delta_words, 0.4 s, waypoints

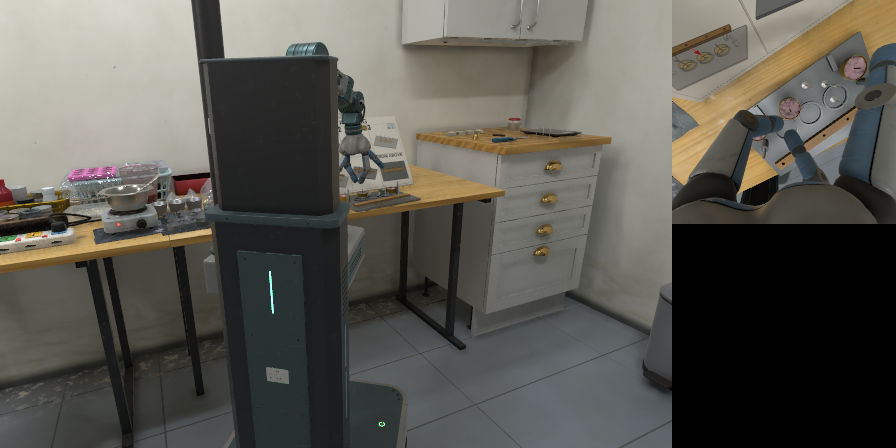R 71 313 1478, 9 99 8, 66 0 -76, 8, tips 0 -14 157, 124 0 138, 0 13 157, -124 0 138. Base. Camera 391, -1 31 95, 100 2 0

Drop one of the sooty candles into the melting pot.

R right 15 down 37 away 13 open 1t500500500i499500500m500501500r501500500 B500500500
